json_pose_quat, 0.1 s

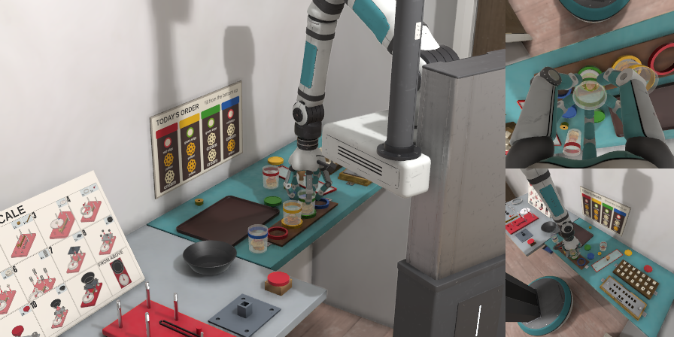R 470 28 70, 0 0 -100, 73 68 0, 47, tips 0 -33 146, 31 -11 146, 19 25 146, -19 25 146, -30 -9 146. Base. Camera -1065 1154 971, 78 -48 -40, -53 -85 -1
{"arm": {"position": [0.470, 0.028, 0.070], "rotation": [0.001, 0.399, 0.917, -0.001], "gripper": 0.047, "thumb": [0.000, -0.033, 0.146], "index": [0.031, -0.011, 0.146], "middle": [0.019, 0.025, 0.146], "ring": [-0.019, 0.025, 0.146], "little": [-0.030, -0.009, 0.146]}, "base": [0.000, 0.000, 0.000]}

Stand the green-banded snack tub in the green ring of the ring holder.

{"arm": {"position": [0.470, 0.028, 0.068], "gripper": 0.032, "thumb": [0.000, -0.032, 0.146], "index": [0.030, -0.010, 0.146], "middle": [0.018, 0.024, 0.146], "ring": [-0.018, 0.024, 0.146], "little": [-0.029, -0.009, 0.146]}}
